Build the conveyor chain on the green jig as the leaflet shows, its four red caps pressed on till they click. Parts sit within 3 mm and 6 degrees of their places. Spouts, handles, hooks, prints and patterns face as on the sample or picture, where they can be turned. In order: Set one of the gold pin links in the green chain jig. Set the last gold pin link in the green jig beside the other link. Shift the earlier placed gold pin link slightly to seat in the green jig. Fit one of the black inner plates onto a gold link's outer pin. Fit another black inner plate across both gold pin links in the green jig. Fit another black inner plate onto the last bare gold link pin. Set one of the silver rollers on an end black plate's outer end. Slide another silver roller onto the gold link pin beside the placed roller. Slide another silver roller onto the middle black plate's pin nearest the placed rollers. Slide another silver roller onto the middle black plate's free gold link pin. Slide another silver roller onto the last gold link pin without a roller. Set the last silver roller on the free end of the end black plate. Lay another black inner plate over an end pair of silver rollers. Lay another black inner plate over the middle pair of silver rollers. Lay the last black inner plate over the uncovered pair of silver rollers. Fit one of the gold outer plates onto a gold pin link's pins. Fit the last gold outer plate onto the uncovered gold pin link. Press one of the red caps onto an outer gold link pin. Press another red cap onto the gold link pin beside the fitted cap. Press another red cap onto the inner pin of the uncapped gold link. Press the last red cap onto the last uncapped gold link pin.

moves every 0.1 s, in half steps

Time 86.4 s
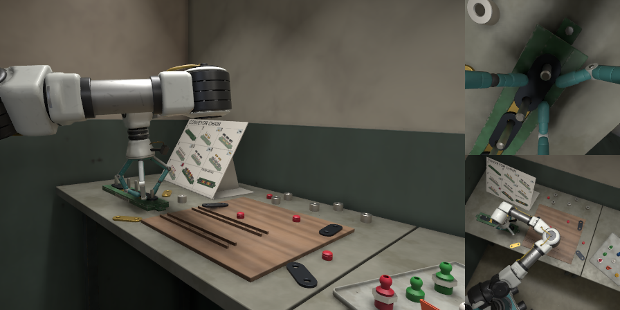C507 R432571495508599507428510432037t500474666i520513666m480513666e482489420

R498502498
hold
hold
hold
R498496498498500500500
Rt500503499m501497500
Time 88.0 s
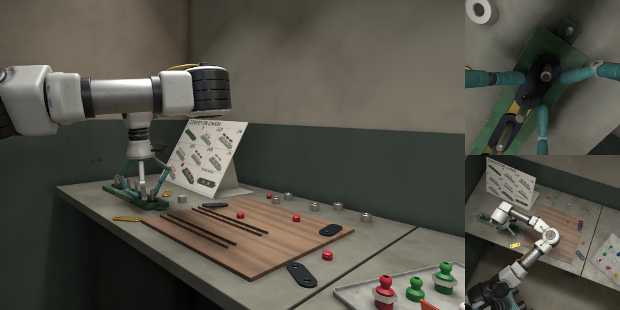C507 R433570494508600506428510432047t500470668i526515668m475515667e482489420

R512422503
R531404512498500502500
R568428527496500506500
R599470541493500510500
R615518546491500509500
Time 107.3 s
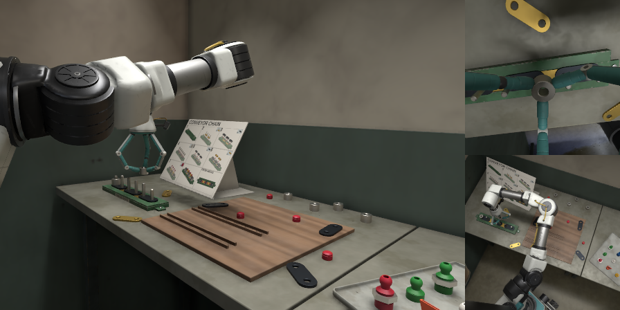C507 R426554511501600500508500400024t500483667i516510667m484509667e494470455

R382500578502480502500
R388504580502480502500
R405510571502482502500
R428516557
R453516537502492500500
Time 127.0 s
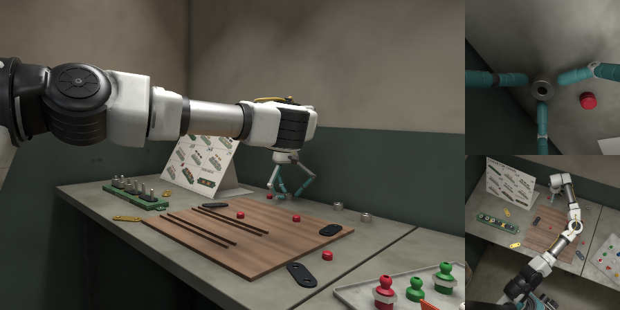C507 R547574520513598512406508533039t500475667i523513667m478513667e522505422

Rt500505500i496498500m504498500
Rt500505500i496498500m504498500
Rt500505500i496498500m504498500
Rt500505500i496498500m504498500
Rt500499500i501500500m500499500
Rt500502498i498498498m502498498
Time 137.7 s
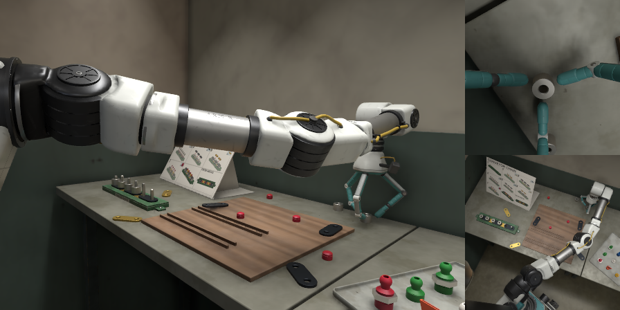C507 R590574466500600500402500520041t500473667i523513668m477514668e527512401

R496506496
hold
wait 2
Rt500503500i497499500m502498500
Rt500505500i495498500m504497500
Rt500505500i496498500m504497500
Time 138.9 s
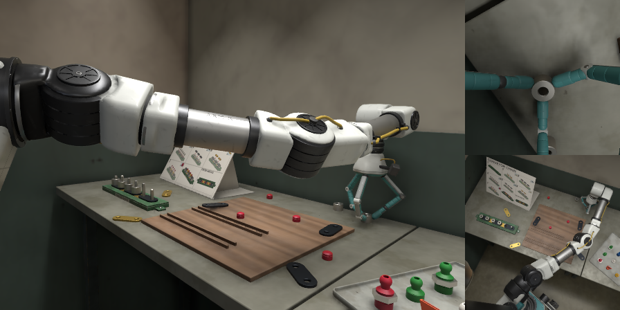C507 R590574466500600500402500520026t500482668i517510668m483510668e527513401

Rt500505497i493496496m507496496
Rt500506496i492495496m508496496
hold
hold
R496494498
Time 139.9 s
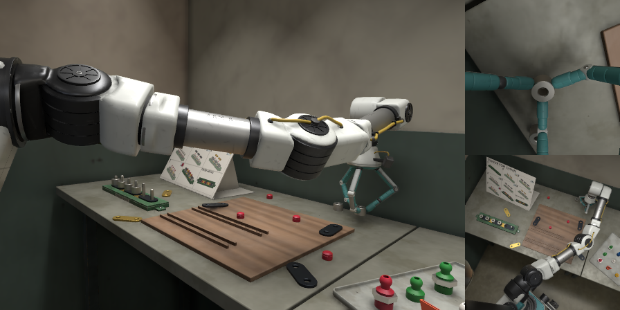C507 R586570467500600500402500518024t500482666i516509667m484509667e528514398

R372460523500478502500
R364466524500478502500
R362470526500476502500
R360474526500476502500
R358476526500476502500
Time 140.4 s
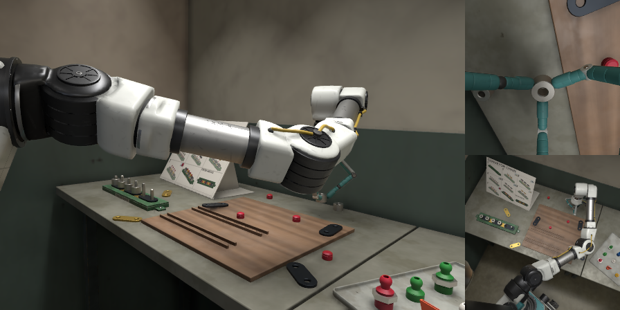C507 R558563473501600500400501501024t500482666i516509667m484509667e527519392

R358478528500476504500
R360478528500476502500e501490516
R360480528500476502500e503482518
R360480526500476502500
R360482526500478504500
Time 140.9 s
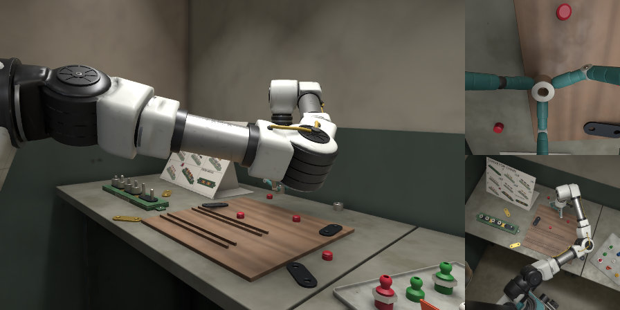C507 R529559479501600500401501484024t500482666i516509667m484509667e527518395

R360482526500478504500
R360482526500476502500
R360484526500476502500
R360484526500476502500
R360486526500476502500
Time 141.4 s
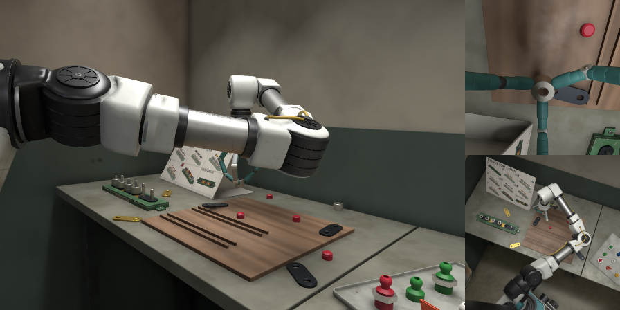C507 R504556485500600500405500470024t500482666i516509667m484509667e526513405

R362486526500476502500
R362488526502476502500
R360488526502478502500
R360490524500478502500
R360492526500478502500
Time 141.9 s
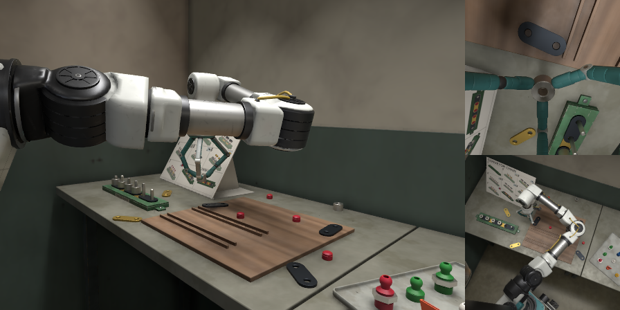C507 R472554492500600500412500453024t500482666i516509667m484509667e523502421

R360494526500476502500
R360496526502476502500
R360498526502476502500
R364502524500478502500
R372506523500478502500e430428579
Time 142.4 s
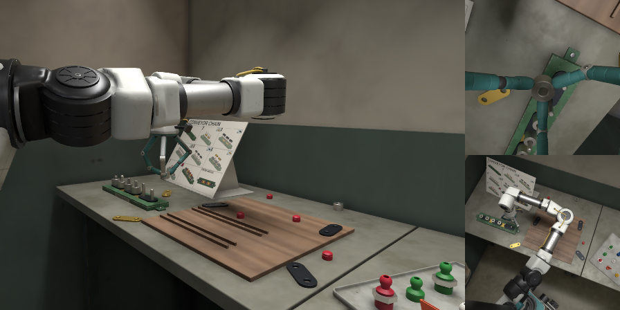C507 R444554498500600500421500439024t500482666i516509667m484509667e512487440

R396512519500482502500
R425516513502488502500
R458514505
R480508501502496502500
hold
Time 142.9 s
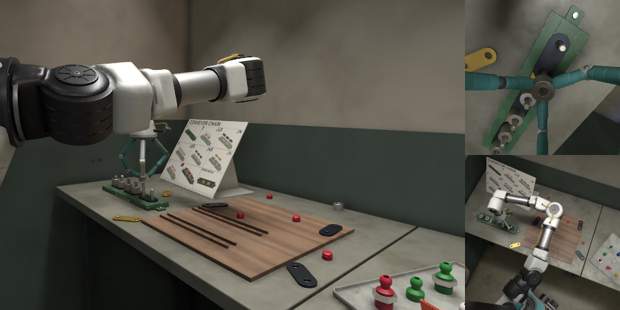C507 R429557501500600500426500433024t500482666i516509667m484509667e502479450

hold
hold
R500502496
R500510496498500500500
R500520496
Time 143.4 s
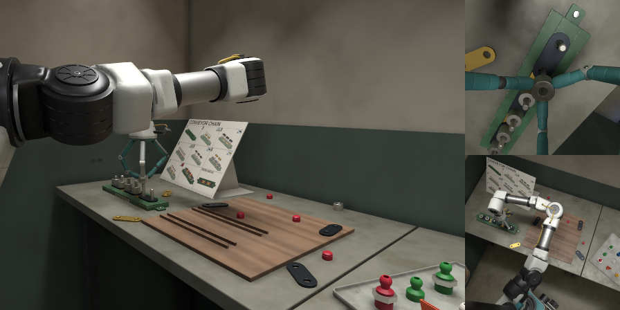C507 R429558501499600500427499432024t500482666i516509667m484509667e503479450

R500528498
R498536498e498498502
R500542496e498498502
R498542496
R498536496
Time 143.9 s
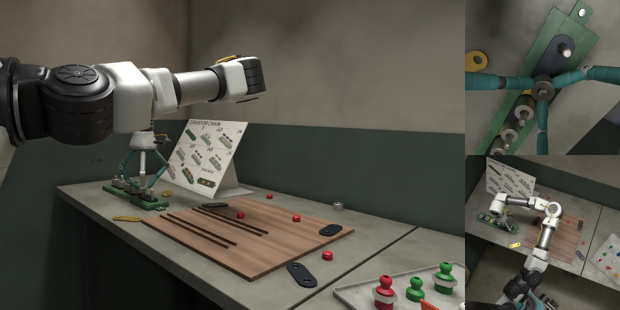C507 R429566501499600499427499432024t500482666i516509667m484509667e502479451

R498524496
hold
R500502498
hold
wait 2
R498498498t500503499i495497498m506497497
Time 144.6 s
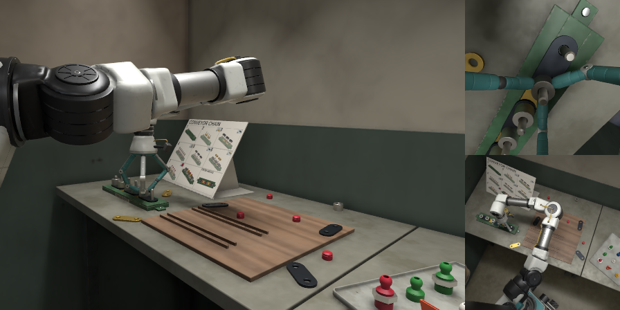C507 R429569501499600499427499432024t500482666i516509667m484509667e502480451

Rt500501499i498499499m502499499
Rt500499500i501500500m499500500
Rt500499500i501501500m499501500
Rt500498500i501501500m498501500
R498494498t500498500i502501500m498501500
R498476498t500496500i504502500m497502500
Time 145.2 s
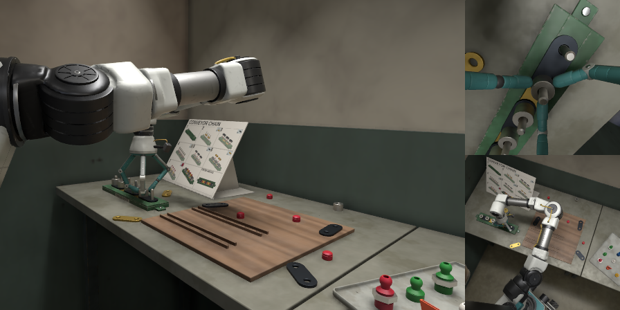C507 R429569501499600499427499432030t500479667i519511667m481511667e501479451

R504454496500502500500i503502500m497502500
R528436494500506500500t500497500
R561430492502512498500
R595442489504520496500t500499501
R621460489504524494500
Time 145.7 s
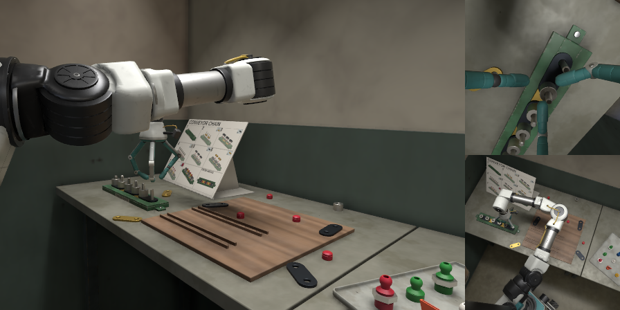C507 R439558500500600501422501438037t500475667i521513667m479512667e507480445

R635478488504528494500
R639488488504528494500
R639492486504530494500
R641494486507530492500
R641496486507530492500e535590426
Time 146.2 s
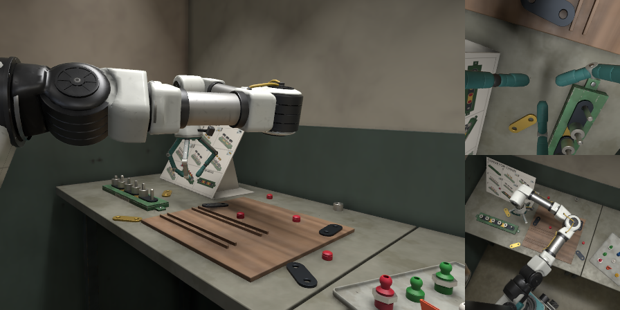C507 R469555498503600505411505455037t500475668i521513667m479512667e520497428

R641500488507528492500
R641502486506528494500
R641502486506530494500
R641502486506530494500
R641502486506530494500e510542443
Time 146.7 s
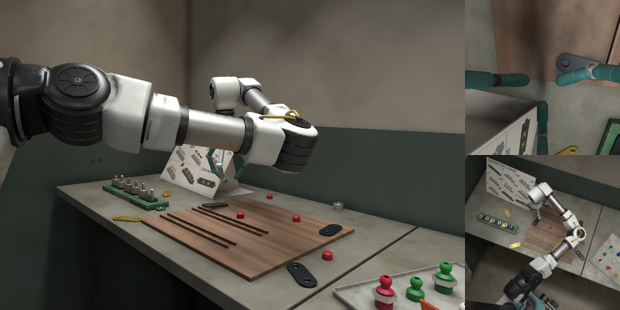C507 R498556496507599508404509474037t500475668i521513667m479512667e524514414

R641504488508528495500e510528445
R641506486508528495500e510518447
R641506486508528495500e510508451
R641508486508530495500e507506460
R641508486508530495500e504508468
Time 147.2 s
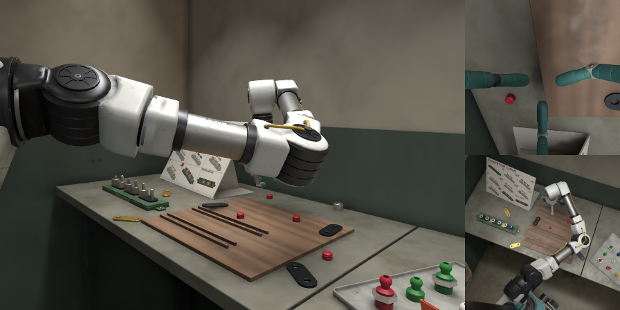C507 R525558495511599511401512493037t500475668i521513667m479512667e526518403

R641510486508528495500e502510476
R641512488510528497500e501508480
R641514486510528497500
R639516486510528497500
R637518486510528497500
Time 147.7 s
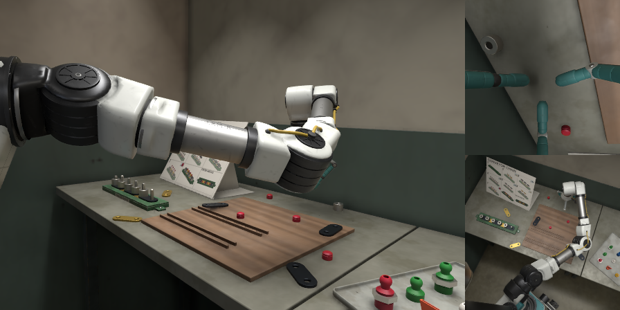C507 R557561493515598515402512516037t500475668i521513667m479512667e526519399

R629522487510526497500
R615526488508524497500
R587528492506518496500
R559526494504512496500
R532516494
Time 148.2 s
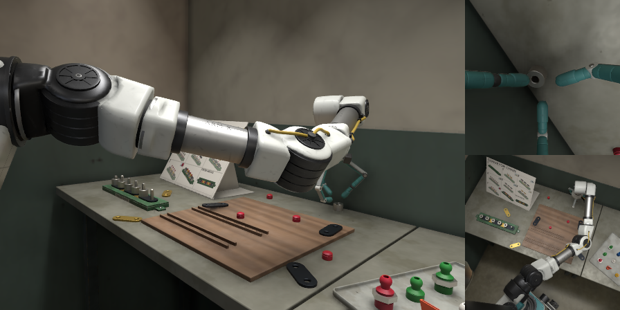C507 R577567491518597517405512529037t500475668i521513667m479512667e526519400

R514506495502504498500
hold
hold
hold
R502510502
R506522506
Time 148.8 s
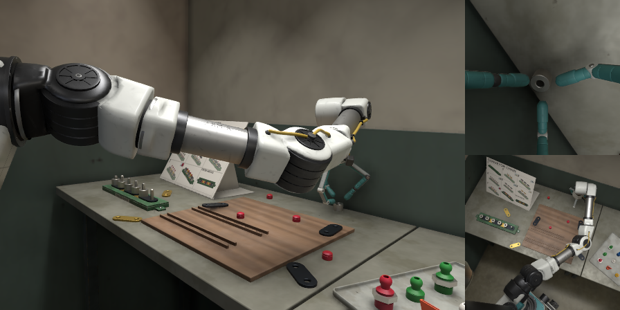C507 R579568491519597517406513531037t500475668i521513667m479512667e526520400

R508532507
R506530504
R502520500
hold
hold
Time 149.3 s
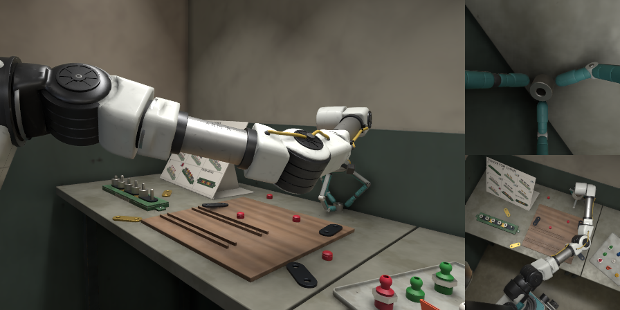C507 R580574493519597517406513531037t500475668i521513667m479512667e526520401

hold
hold
Rt500505500i496497500m504498500
hold
Rt500505500i496497500m504498500
Rt500502500i496498500m504497500
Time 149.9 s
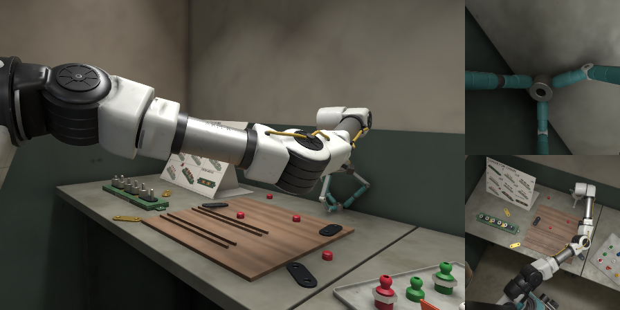C507 R580574493519597517406513531028t500480668i517510667m482511668e526520401

Rt500500499i496498500m500499500
Ri499500500
Rt500504498i498499498m503498498
Rt500507497i496497497m507497496
Rt500506498
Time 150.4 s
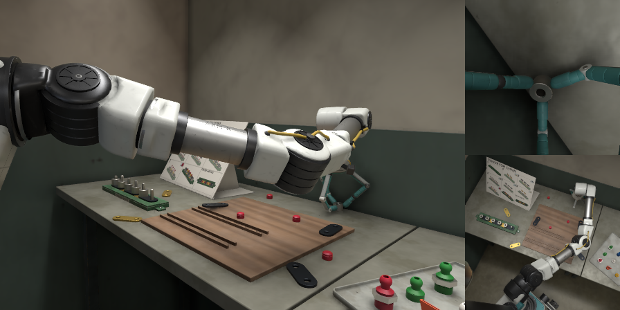C507 R580574493519597517406513531025t500481667i516509667m483510667e526520401

hold
R494490496i495497498
R490480493m505496498
R487468487i495497497
R483462483
